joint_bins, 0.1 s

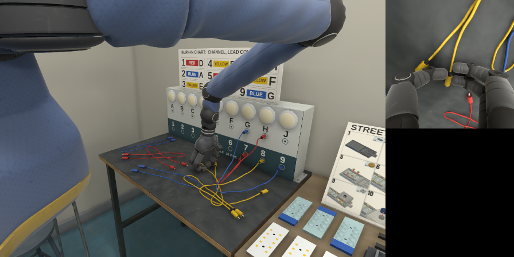R joints 93 42 -123 102 -52 -5 4, 734 -249 -1, 6 9 -99, -82 58 1, 7, tips 0 -15 155, 15 14 156, -15 14 157. Torso joints 777. Base. Camera -148 -495 511, 89 31 -33, 32 -95 -1

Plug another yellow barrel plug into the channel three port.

129 128 129 129 127 128 129 0 128 129 128 128 127 128 128 127 128 128 128 128 128
